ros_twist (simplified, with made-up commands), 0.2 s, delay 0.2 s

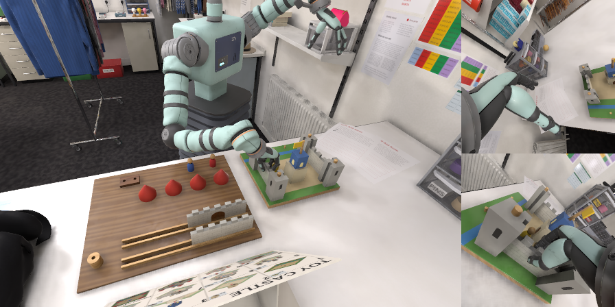R 461 -304 1026, 0 7 -100, 64 77 5, 6, tips 13 29 104, 17 47 106, 4 48 105. L 467 -5 1355, 0 0 -100, -100 0 0, 81, tips 13 10 103, 18 -89 104, 3 -90 105. Base. Camera 666 -845 1567, -42 64 -65, 82 58 4

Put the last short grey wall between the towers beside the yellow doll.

right_twist: {linear: {x: -0.003, y: -0.002, z: 0.003}, angular: {x: 0.00, y: 0.00, z: 0.00}}
right_gripper: {position: 0.008}
right_thumb: {thumb_x: -0.003, thumb_y: -0.028, thumb_z: 0.005}
right_index: {index_x: 0.001, index_y: 0.023, index_z: 0.005}
right_middle: {middle_x: 0.000, middle_y: 0.018, middle_z: 0.005}
left_twist: {linear: {x: 0.000, y: 0.000, z: 0.000}, angular: {x: 0.00, y: 0.00, z: 0.00}}
left_gripper: {position: 0.081}
left_thumb: {thumb_x: 0.000, thumb_y: 0.000, thumb_z: 0.000}
left_index: {index_x: 0.000, index_y: 0.000, index_z: 0.000}
left_middle: {middle_x: 0.000, middle_y: 0.000, middle_z: 0.000}
cmd_vel: {linear: {x: 0.000, y: 0.000}, angular: {z: 0.00}}
